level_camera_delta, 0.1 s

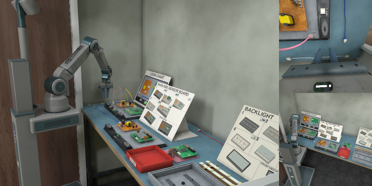R -284 527 2115, -5 100 0, -88 -4 -47, 24. Base. Camera 1431, 0 23 97, 100 0 0

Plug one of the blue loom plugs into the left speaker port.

R467499479531497517500 B500500500
